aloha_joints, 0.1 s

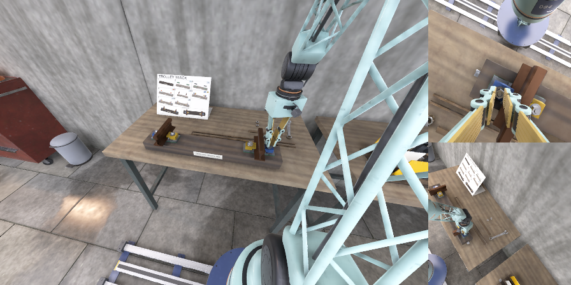R joints 31 12 130 0 38 -18, 465 -263 131, 0 0 -100, 23 97 0, 18. Torso joints 10. Base. Head -20 42. Camera 59 182 597, 70 -25 -66, -34 -94 0
[0.545, 0.216, 2.266, 0.004, 0.657, -0.321, 0.10, 0.010, 0.000, 0.000, 0.000, -0.344, 0.727]

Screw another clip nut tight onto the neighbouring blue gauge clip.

[0.544, 0.216, 2.267, 0.002, 0.656, 0.038, 0.05, 0.010, 0.000, 0.000, 0.000, -0.343, 0.727]
